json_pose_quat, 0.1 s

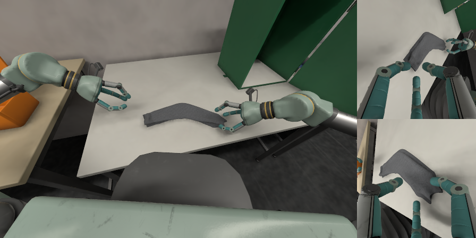R 438 -171 867, 32 70 -64, -26 -59 -77, 67, tips 0 -41 146, 36 21 147, -36 21 147. L 446 242 939, 22 -71 -67, 19 -64 74, 30, tips 0 23 146, 20 -11 147, -20 -12 146. Base. Head 3 52. Camera 99 4 1276, 61 3 -79, 5 -100 0
{"right": {"position": [0.438, -0.171, 0.867], "rotation": [0.412, -0.886, 0.190, -0.089], "gripper": 0.067, "thumb": [0.000, -0.041, 0.146], "index": [0.036, 0.021, 0.147], "middle": [-0.036, 0.021, 0.147]}, "left": {"position": [0.446, 0.242, 0.939], "rotation": [0.403, 0.903, 0.135, 0.061], "gripper": 0.030, "thumb": [0.000, 0.023, 0.146], "index": [0.020, -0.011, 0.147], "middle": [-0.020, -0.012, 0.146]}, "base": [0.000, 0.000, 0.000], "head": [0.051, 0.908]}

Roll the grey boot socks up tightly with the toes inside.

{"right": {"position": [0.440, -0.175, 0.849], "rotation": [0.413, -0.888, 0.182, -0.085]}, "left": {"position": [0.447, 0.242, 0.939], "gripper": 0.031, "index": [0.020, -0.012, 0.146]}}
